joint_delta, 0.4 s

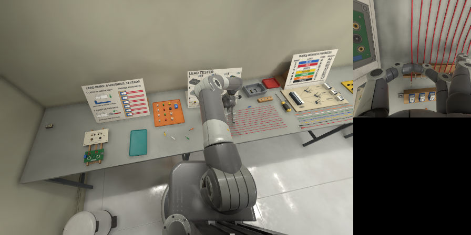R joints -7 87 -51 65 42 71 103, 658 -225 30, -12 -3 -99, -97 -19 13, 0, tips 0 -9 158, 30 113 167, 0 8 161, -30 111 168. Torso joints 911. Base. Camera 9 156 985, 53 0 -85, 1 -100 0

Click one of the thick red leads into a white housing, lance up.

R444459521606558425483500t500516488i500490506m500472479r500490506 B500500500
